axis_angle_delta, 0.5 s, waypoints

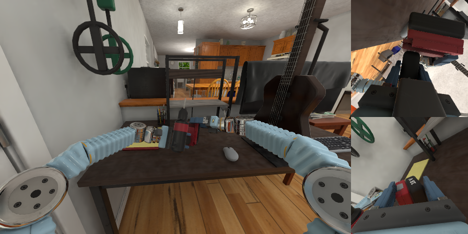R 625 -171 182, 64 75 -19, 54 -61 -58, 71. L 524 -104 140, -8 -98 -20, 44 -21 87, 46. Camera 67 -9 428, 93 -9 -35, -9 -100 0

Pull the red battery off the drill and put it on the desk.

right position: 5.4 -3.3 8.8; rotation: 0.80 -0.34 -0.50 2.0; gripper: 6.1
left position: 0.0 0.6 -0.2; rotation: 0.79 0.53 -0.31 1.0; gripper: 3.5
